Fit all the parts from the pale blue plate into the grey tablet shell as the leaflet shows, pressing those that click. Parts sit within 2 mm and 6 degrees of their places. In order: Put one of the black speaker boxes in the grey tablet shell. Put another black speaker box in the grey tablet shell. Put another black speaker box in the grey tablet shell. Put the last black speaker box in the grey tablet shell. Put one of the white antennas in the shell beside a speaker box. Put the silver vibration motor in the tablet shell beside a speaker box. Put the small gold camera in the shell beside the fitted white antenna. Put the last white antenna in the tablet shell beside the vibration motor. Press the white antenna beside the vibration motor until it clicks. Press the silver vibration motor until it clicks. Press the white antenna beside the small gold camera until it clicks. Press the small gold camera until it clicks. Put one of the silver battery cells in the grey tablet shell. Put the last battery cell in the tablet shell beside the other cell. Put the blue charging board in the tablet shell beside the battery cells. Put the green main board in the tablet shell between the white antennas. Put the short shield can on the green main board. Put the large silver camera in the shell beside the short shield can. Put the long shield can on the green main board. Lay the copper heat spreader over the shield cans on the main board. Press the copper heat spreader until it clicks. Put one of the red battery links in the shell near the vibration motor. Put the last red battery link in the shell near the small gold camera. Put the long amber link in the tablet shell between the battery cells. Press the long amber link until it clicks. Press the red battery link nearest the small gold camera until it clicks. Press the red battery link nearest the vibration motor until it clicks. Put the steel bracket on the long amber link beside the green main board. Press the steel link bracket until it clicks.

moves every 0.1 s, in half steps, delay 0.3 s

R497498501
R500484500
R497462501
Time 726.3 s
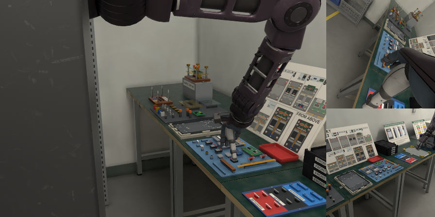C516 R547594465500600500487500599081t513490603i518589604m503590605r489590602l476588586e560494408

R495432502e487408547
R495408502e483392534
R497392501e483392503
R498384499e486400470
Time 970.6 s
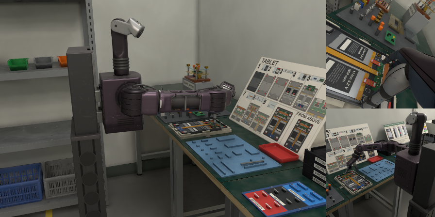C516 R557626631486599498484500599059t513492604i513588604m505537563r491534556l481532550e547579547

R507500456t500512494i500488493e510496458
R511500429i500487487e514492433
R516500412i500490490
R518502399t503496492i501490494
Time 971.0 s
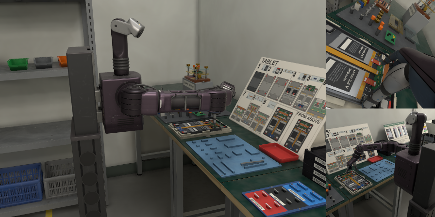C516 R557626630487599498484500599052t513495604i513581605m505537563r491534556l482533550e547579546

R520502396i501490498
R519502393498500499500t499504489i501488500e496500406
R522502392t500509493i501490500e491494408
R520500396t501510495i501495500
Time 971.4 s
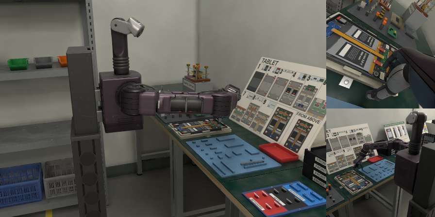C516 R560626613487599498485500599032t514508602i513566592m505537563r491534556l482533550e549578530

R521500394500500500500t501509498i500497500
R518502395t501510499
R519502393498500499500t501509500
R519502393t500499500i500497499m500500499e469498428
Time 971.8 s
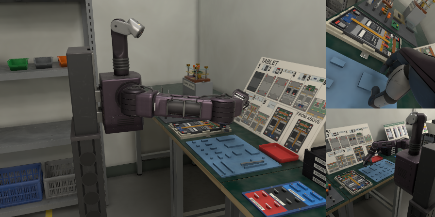C516 R565627591488599498485500599019t513514591i515554592m505537563r491534556l482533550e548578510

R520500396498500499500t500497500m500500498r500500498l500500499e468494434
R520502396t500502500i500499500m500499500r501500500l500499500e469494442
R521502394t501504500i500501500m500500501r500500501
R521500394t501504500r500500501l500500501
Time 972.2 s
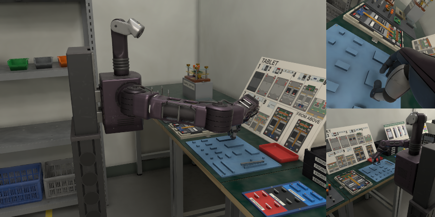C516 R569627572488599498485500599009t514524590i515553592m505537562r491534556l482533550e542579494

R520504396501500498500t500500499i500499499
R517516410t500500499m500500498r500500498l500501499
R513528426498500499500i500499500m500501500r500500499l501500500
R507538456t500502500m500500499r500500499l501500499
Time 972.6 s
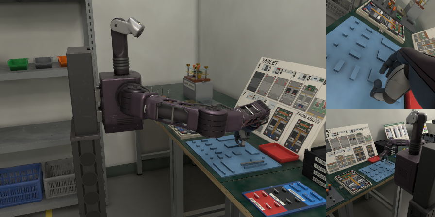C516 R573628551489599498485500599007t514524591i515552591m505536562r492534556l482532550e536579483

R503538481m500500499r500500498l500500498
R501524498i500499500m500500498l500500498
R499508502t500501501i500501501m500500502r500500501l500500501
Rm500500502
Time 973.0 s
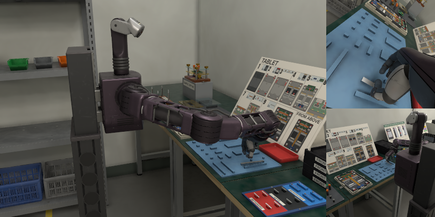C516 R577633532489599499485500599007t515525590i515551591m505537561r492534555l482533550e531581478

hold
Rr500500501
hold
hold
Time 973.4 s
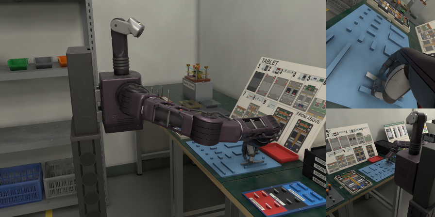C516 R577636532489599498485500599005t515527591i515552592m505537562r492534555l482533550e532582478

R498498504
hold
hold
R499498502
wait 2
R498504499
R496510498
R496514500
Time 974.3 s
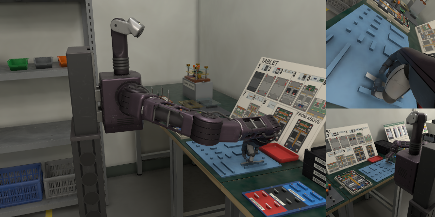C516 R577636532489599498485500599005t515527591i515552592m505537562r492534555l482533550e532582478

R497512501
hold
hold
hold
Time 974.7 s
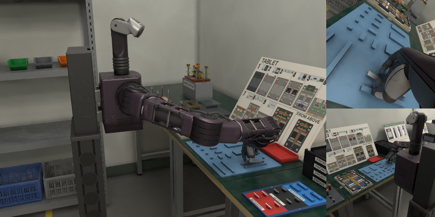C516 R577638532489599498485500599005t515527591i515552592m505537562r492534555l482533550e532583478

Rt500505500i501495500
hold
Ri500494500
Rt500503500i500494500
Rt500499499i500498499
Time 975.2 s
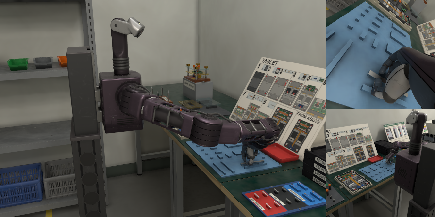C516 R577638532489599498485500599004t515528591i515551592m505537562r492534555l482533550e532583478

Rt500501498m500500499r500500499l500500499
R497496501i500499498m500500498r500500498l500500498
R497484501t500504499i500497499m500500497
R498468508501502498500r500500498l500500498e498480495
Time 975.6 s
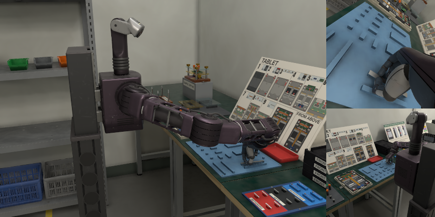C516 R577638532489599498485500599000t514530592i515547593m505537562r492534555l482533550e532583478

R494456520501506498500t501503499r500501498
R488458545500514500500m500500499
R482476579500526500500
R479490602502536501500
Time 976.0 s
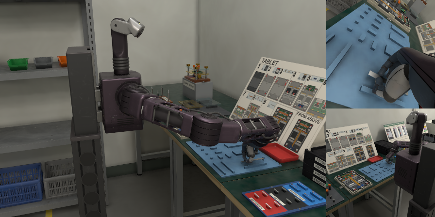C516 R577636532489599498485500599000t514530591i515547592m505537559r492534553l482533548e531582478

R475498611502540501500
R474498612502540501500e522488527
R474498612502540501500
R474498608502540501500
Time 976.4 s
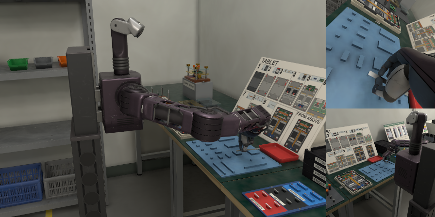C516 R574630546489599500502500600000t514530591i515546592m505537558r492534552l482533547e532579479

R475500606502540501500
R475500606503542499500
R475500606501542498500
R474498608500542500500
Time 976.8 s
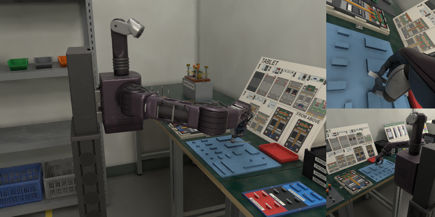C516 R569630568489599503529500596000t514530591i515546592m505537558r492534552l482533547e538577486

R475500606502540501500
R476500604502542501500
R477498605503542499500
R477498607500542500500e512510621
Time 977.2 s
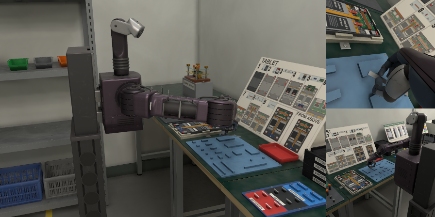C516 R565630589490599506555500584000t514530591i515546592m505537558r492534552l482533547e545576501

R474500608500540500500e503506625
R473500610500542500500e492504633
R473500610500542500500e481488634
R474498608501540498500e469472639
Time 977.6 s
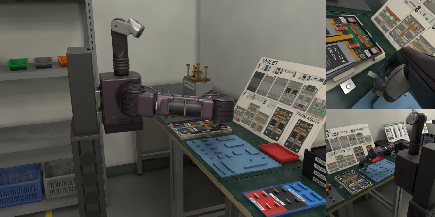C516 R560630610492599510576500565000t514530591i515546592m505537558r492534552l482533547e549579523

R474498604501536498500e458484629
R480506582501530498500e458506600
R486516554500520500500e467512564
R493520526500510500500
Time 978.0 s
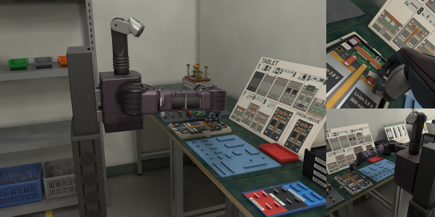C516 R555630633494599512591500541000t514530591i515546592m505537558r492534552l482533547e546577551

hold
R499502502
hold
hold
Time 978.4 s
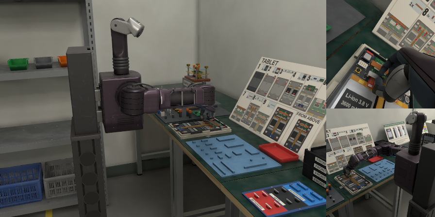C516 R552633645496599512596500526000t514530591i515546592m505537558r492534552l482533547e539579566

hold
hold
R499500497
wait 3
R498502499500502504500
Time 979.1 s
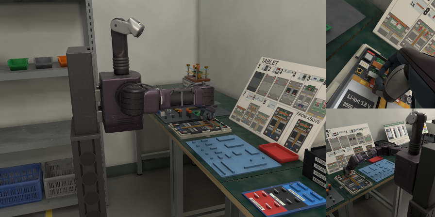C516 R553633645496599513597500526000t514530591i515546592m505537558r492534552l482533547e539579566

R498504499502506510500
R498506499502506510500
R498508499502504505500
R498508499
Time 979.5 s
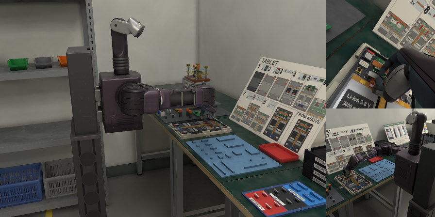C516 R552634645495599513597502525000t514530591i515546592m505537558r492534552l482533547e539579566

R497508501
hold
R497502501
hold
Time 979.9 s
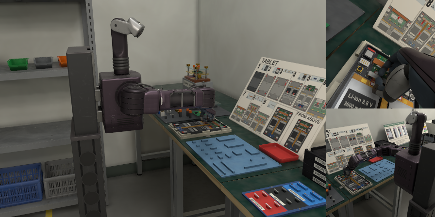C516 R552635645491599514597505523000t514530591i515546592m505537558r492534552l482533547e539581565

hold
Rt500502499i500499499
Rt500500501i500499500
Rt500498500i500502500
Rt500495500i499505500
Rt500492500i499510500m500500501r500500501l500500501
Rt500496500m500500502r500500502
Rm500500503l500500501
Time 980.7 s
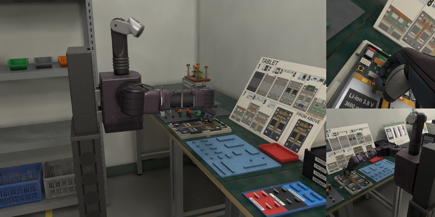C516 R552636645491599514597505523001t514529591i515547592m505537558r492534552l482533547e539581566

Rt500500499i500501499r500500502l500500501
R500490500t500500499m500500502l501500501
R499474497i500499500l501500501
R500464487499500497500r500499501l500500501
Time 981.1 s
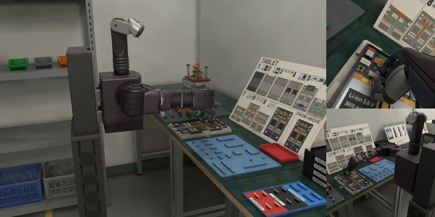C516 R552636645491599514597505523010t514524591i515556592m505537560r492534553l482533548e539581566

R504462471499500493500l500500501
R505470464500500491500
R504486471499500493500
R502496483
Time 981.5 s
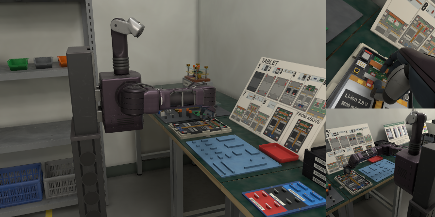C516 R553631643492599514597504523010t514524590i515555592m505537562r492534555l482533549e540579564

hold
hold
hold
Rt503502501i500503501m500500501
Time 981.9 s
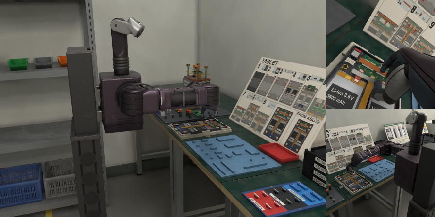C516 R554628638497599513597500523010t514524590i515555592m505537562r492533555l482533550e542577559

Rt521512502i499514507m499499513r500499504l500500501
Rt536527496i501541504m498524538r498507528l500500514
Rt536540484i503556491m498568536r495542545l493518534
Rt518546474i506543486m499585511r492579527l484555530
Rt495541474i507521488m500564488r494579498l483563510
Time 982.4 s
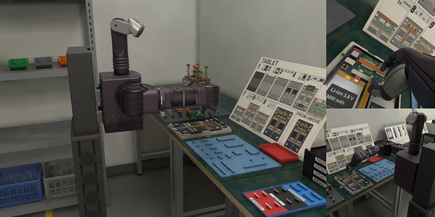C516 R554628638496599513597500523008t527530593i514565597m505535571r492532559l482533551e543577559

Rt489525482i505507494r499547481l490547490
Rt491510493i502500500m500506495r501515488l498518490
R498500499t498495504i496482514m500484509r501496502l501504497
Rt497481510i493454523m500444513r502460515l502487507
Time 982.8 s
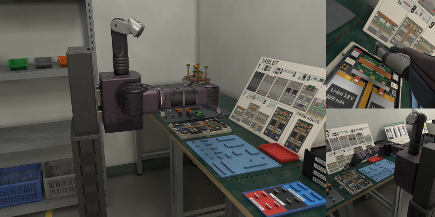C516 R554628638496599513597500523024t553582565i520616586m503621593r484613591l466588583e543577559

Rt488470511i494433517m501420486r505426497l509451506
Rt477463502i497446506m502436464r506427465l513438482
Rt477470497m502470464r504460454l511454466
Rt484481496i500491498l508483469
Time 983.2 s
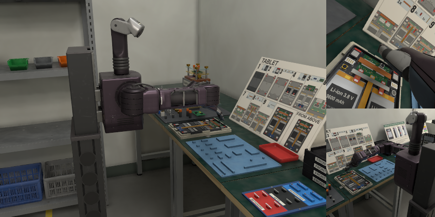C516 R554628638496599513597500523007t546580568i517598600m503601603r486606596l467594579e543577559

Rt492490499m500498494
Rt497497498i500498500m500500496r500500497
R497504501t498497498i501496499l500501498
R497510501m500500498
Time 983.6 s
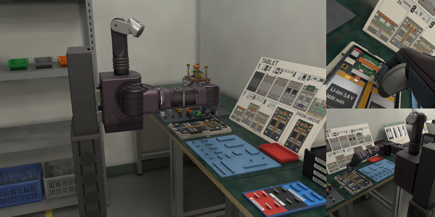C516 R554628638496599513597500523000t521541570i514545606m505537566r491534557l481532553e543577559

R497516501
R500518500
R500518500
R498514499e499502502
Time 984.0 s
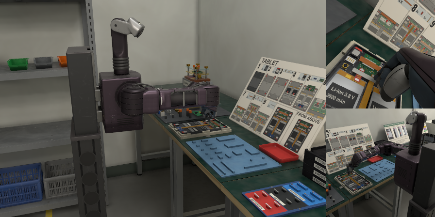C516 R554629638496599513597500523000t518537568i515541605m505537563r491534555l481533550e542577559

R497512501
R497516501
R496520503
R495526502i499502501
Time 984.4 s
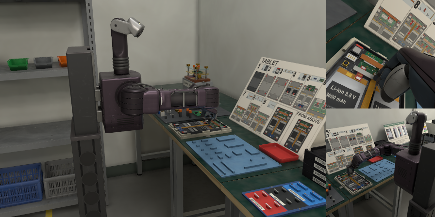C516 R554632638497599513597500523000t518537568i515539604m505536563r491534555l481533550e542579559

R495532502
R495536502
R495538502i499504501
Ri499506502
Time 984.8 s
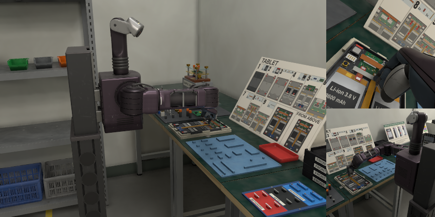C516 R554633638498599514597499523000t518537568i515538604m505536563r491534555l481533550e542579560

R490530502i499505502
R488514501
R491500500i499506502
R496486500i498506502
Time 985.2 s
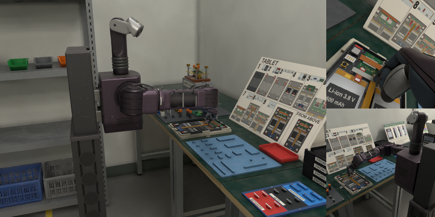C516 R555633638498599515597499523000t518537568i515536603m505536563r491534555l481533550e542579560

R495470493i499506502
R491458478498498499500i500501500e511466479
R486458452496496498500i500498499e519454463
R479462426494496499500i501497499
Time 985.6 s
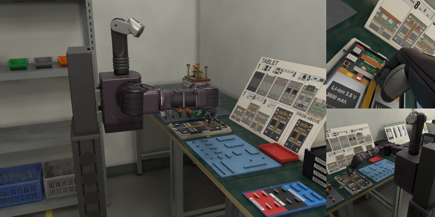C516 R554632638497599513597500523000t518537568i514541605m505536563r491534555l481533550e542579560

R474466406492494498500i500497499e516410434
R470468397490494497500e504386435
R469466394490494497500e493380436
R467466393489494499500e481386436
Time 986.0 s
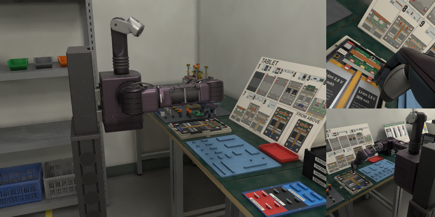C516 R551624629497599511597500525000t518537568i514541605m505536563r491534555l481533550e545571552

R469468399489494499500e469388442
R471470402491496500500e467406441
R476474420491496500500e476438443
R481480441e486468452
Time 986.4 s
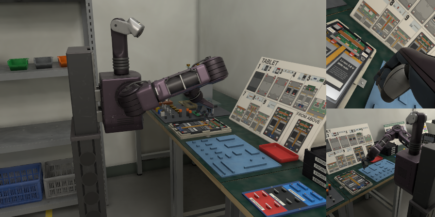C516 R545617605499600505595499530000t518537568i515539604m505536562r491534555l481533550e545548539

R488488462496498500500
hold
hold
hold
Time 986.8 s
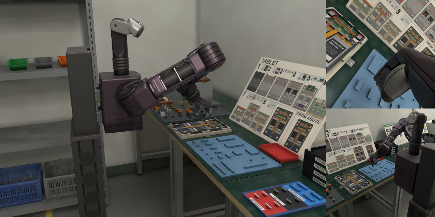C516 R541612590500600501595500532000t518537568i515539604m505536562r491534555l481533550e540535528

R499500502
Ri500502501
Rt500500506i499509502m500500503r500500501
Rt498493524i499524504m499502517r500499511l500498505
Rt496473535i501537501m498519535r499507532l500500522
Rt496457528i502538499m498546537r498537544l498521539
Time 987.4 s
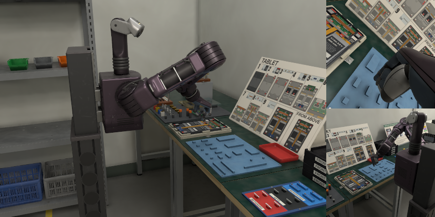C516 R541612589500600500595500532000t518537568i515540604m505536562r491534555l481533550e540534526

Rt497462513m499545524r498551534l495551531
Rt499476500i503516496m500530508r499543513l495552512
Rm500515500r500523500l499531498
Rr500511498l500511496
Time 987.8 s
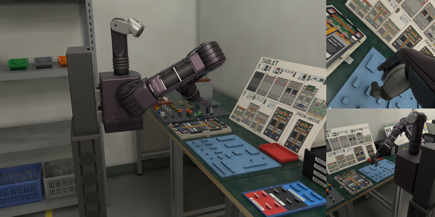C516 R541612589500600500595500532021t515523598i514567608m504545591r491535579l482531565e540534526

hold
Rl500504498
hold
hold
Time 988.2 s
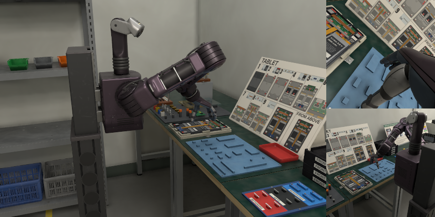C516 R541612589500600500595500532081t513490603i517585605m503588606r489587602l477584588e540534526

hold
hold
hold
hold
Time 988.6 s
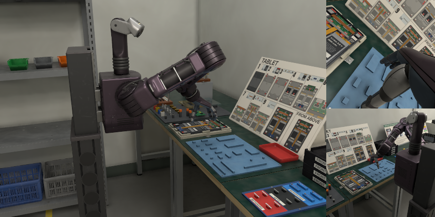C516 R541612589500600500595500532081t513490603i517585605m503589605r489590602l477588585e540534526

hold
hold
hold
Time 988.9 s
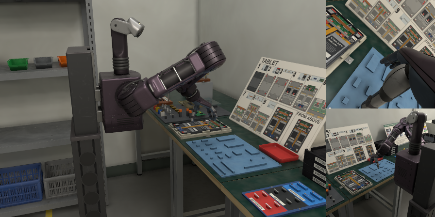C516 R541612589500600500595500532081t513490603i517586605m503589605r489590602l477588585e540534526

hold
hold
hold
hold
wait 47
done
